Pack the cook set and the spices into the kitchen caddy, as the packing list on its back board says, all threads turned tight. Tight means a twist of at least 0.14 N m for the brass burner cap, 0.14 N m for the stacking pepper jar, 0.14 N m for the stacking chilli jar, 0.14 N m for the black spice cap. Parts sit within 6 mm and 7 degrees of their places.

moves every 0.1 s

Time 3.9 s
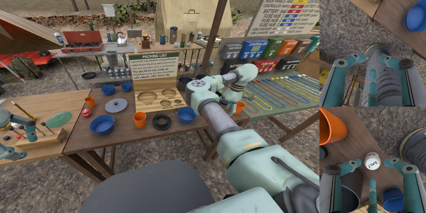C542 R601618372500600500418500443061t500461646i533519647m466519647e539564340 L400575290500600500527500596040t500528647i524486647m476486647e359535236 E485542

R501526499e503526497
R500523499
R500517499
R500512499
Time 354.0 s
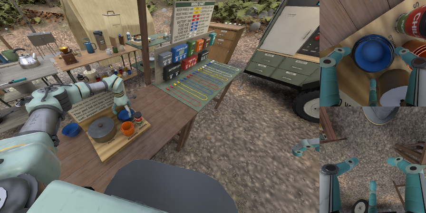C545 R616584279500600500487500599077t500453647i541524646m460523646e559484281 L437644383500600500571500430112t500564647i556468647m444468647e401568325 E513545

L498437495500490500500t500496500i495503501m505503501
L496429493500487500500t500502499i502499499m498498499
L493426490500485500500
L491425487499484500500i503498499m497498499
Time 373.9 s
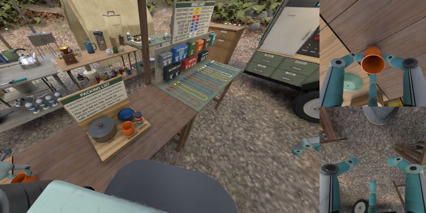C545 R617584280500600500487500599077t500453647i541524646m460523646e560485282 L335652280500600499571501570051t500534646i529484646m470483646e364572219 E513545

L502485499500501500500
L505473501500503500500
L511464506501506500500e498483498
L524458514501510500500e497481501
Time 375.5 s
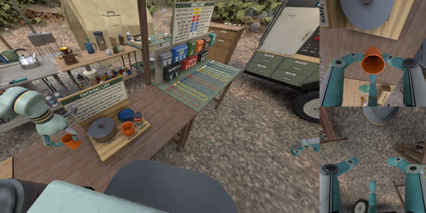C545 R617585280500600500487500599077t500453647i541524646m460523646e560485282 L393619318499600500599501489051t500534646i529484646m471483646e358557254 E513545

L562492538501527499500
L562494538501527499500
L563496538501526500500
L563498538500525500500
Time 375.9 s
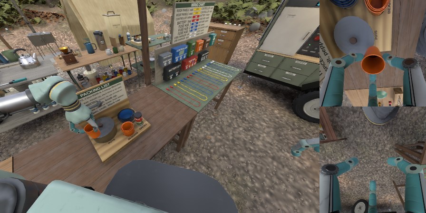C545 R617585280500600500487500599077t500453647i541524646m460523646e560485282 L415618331500600500591500458051t500534646i529484646m471483646e363556279 E513545

L563500538500524500500
L563503538500522499500
L561507537500520499500
L554511533501516500500
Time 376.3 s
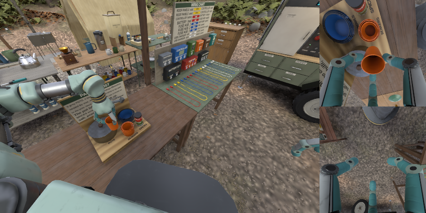C545 R617585280500600500487500599077t500453647i541524646m460523646e560485282 L433619343500600499579500438051t500534646i529484646m471483646e376556303 E513545

L545514527501513500500
L533514520501509500500
L523513512500506499500e520504520
L512509506
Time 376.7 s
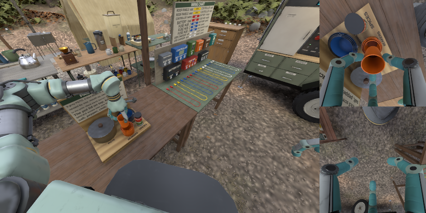C545 R616585280500600500487500599077t500453647i541524646m460523646e559484281 L446624351500600500570500429051t500534646i529484646m471483646e386558314 E513545

L505503502
L502500500501500500500
L501498499
hold
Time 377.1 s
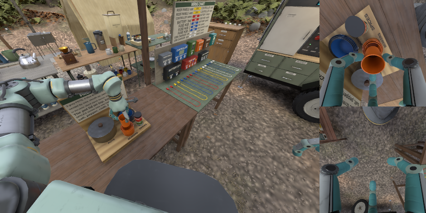C545 R616584280500600500487500599077t500453647i541524646m460523646e559484281 L447625352500600500570500428051t500534646i529484646m471483646e387557315 E513545

hold
hold
Lm509507497
L500499499
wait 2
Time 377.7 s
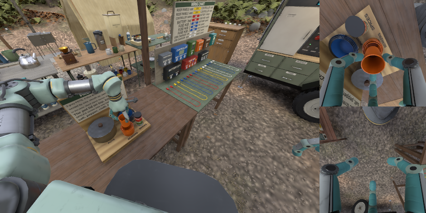C545 R616584280500600500487500599077t500453647i541524646m460523646e559484281 L447625352500600500570500428051t500534646i529484646m470484646e387557315 E513545

L500508498
L499519498
L499531498499500501500
L500537499
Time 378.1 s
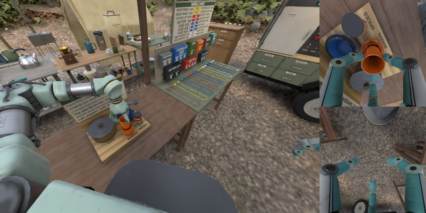C545 R616584280500600500487500599077t500453647i541524646m460523646e559484281 L447631352500600500570500428051t500534646i529484646m470484646e387560315 E513545

L501537499
L500531499
L500521499
L500513498
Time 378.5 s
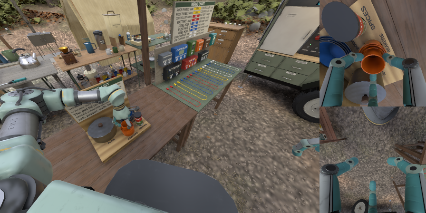C545 R616584280500600500487500599077t500453647i541524646m460523646e559484281 L447642352499600499570500428051t500534646i529484646m470484646e389565316 E513545

L501506498
hold
hold
Lt500493498i494504498m507504498
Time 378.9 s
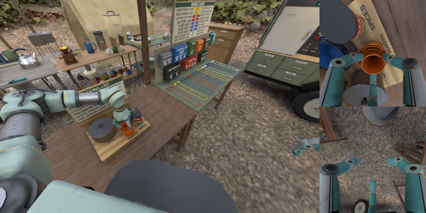C545 R616584280500600500487500599077t500453647i541524646m460523646e559484281 L447644352500600499570500428051t500534646i529484646m470484646e389566316 E513545

Lt500498500i498502500m503501500
Lt500501500i501500500m499500500
Lt500502500i502499500m498499500
Lt500503500i503498500m497499500
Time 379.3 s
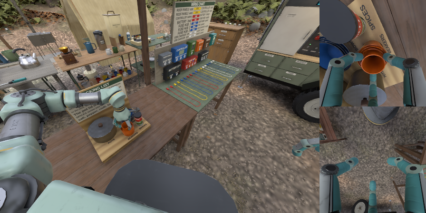C545 R616584280500600500487500599077t500453647i541524646m460523646e559484281 L447644352500600499570500428055t500536646i530483646m468483646e389566316 E513545

Lt500504500i503498500m497498500
Lt500502500i503498500
hold
Li502499500
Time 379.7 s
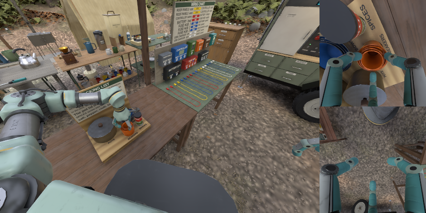C545 R616584280500600500487500599077t500453647i541524646m460523646e559484281 L447644352499600499570500428061t500539646i533482646m466481646e389566316 E513545

hold
L501496499i502499501
L501490499t500501500
L500480499m499499500
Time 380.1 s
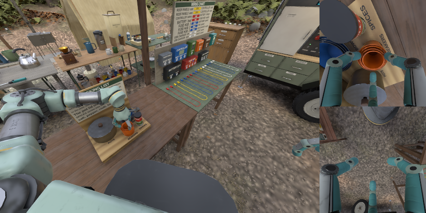C545 R616584280500600500487500599077t500453647i541524646m460523646e559484281 L447643352499600499570500428063t500539646i535480647m466481646e389566316 E513545

L499468497i500499500
L499456496t500504500i503498500m497497500
L497445491
L496438487t500504500i503498500m497498500
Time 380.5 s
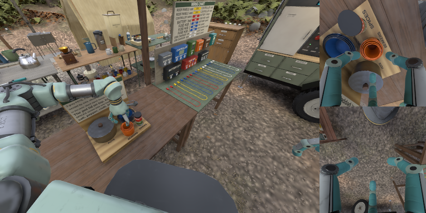C545 R616584280500600500487500599077t500453647i541524646m460523646e559484281 L446628350500600500570500428069t500543646i537479647m463479646e387560315 E513545

L494435481500500499500t500506500i505497500m495497500
L492436476t500504500i503498500
L490438471t500507500i507496500m493496500
L488441469t500503500i503498500m496498500
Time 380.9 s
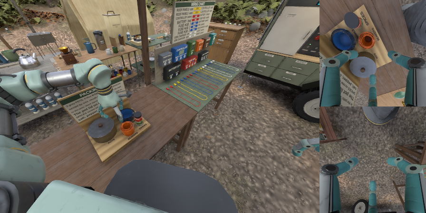C545 R616584280500600500487500599077t500453647i541524646m460523646e559484281 L443606343501600500570500428083t500550646i543476647m457475646e382550310 E513545

L488448468t500505500i505497500m496497500
L488456469
L490468473t500502500i502499500m498499500
L493479478
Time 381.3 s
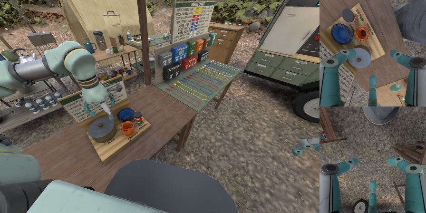C545 R616584280500600500487500599077t500453647i541524646m460523646e559484282 L439593334501600500570500428089t500553646i546474647m455474646e377544303 E513545

L496489486
hold
hold
hold
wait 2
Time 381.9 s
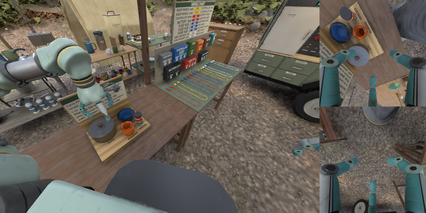C545 R616584280500600500487500599077t500453647i541524646m460523646e559484282 L438591331500600500570499428089t500553646i546474647m454474646e375544301 E513545

hold
hold
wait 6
L501498498501500500500
hold
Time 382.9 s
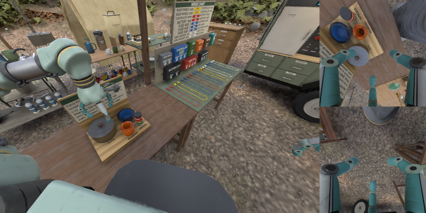C545 R616584280500600500487500599077t500453647i541524646m460523646e559484282 L438591331500600499570499428089t500553646i546474647m454474646e375544301 E513545

done
